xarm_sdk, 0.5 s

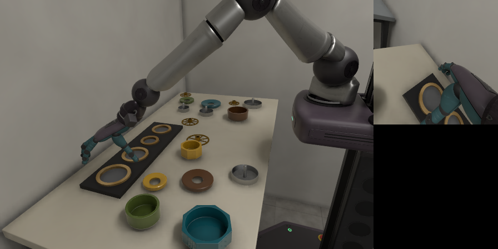R 646 368 96, 5 5 -100, 90 42 7, 96, tips 15 -29 114, 21 119 117, 4 120 117, -12 119 114, -28 117 92. Base. Camera 191 835 490, 36 -83 -42, -93 -38 -5
arm.set_servo_cartesian([645.7, 368.2, 96.2, 176.1, -1.1, 115.2])
arm.set_gripper_position(850)
arm.move_thumb(15.1, -28.6, 113.6)
arm.move_index(21.2, 118.6, 116.5)
arm.move_middle(4.0, 119.7, 117.1)
arm.move_ring(-12.4, 119.0, 114.3)
arm.move_little(-28.3, 117.5, 91.7)
base.move(0.0, 0.0, 0.0)

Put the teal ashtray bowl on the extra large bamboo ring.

arm.set_servo_cartesian([502.4, 402.5, 88.6, 174.0, -1.0, 133.8])
arm.move_thumb(15.1, -24.2, 115.8)
arm.move_index(21.2, 116.4, 117.2)
arm.move_middle(4.0, 117.4, 117.9)
arm.move_ring(-12.4, 118.6, 114.5)
arm.move_little(-28.4, 115.3, 93.8)
base.move(0.0, -0.1, 0.0)
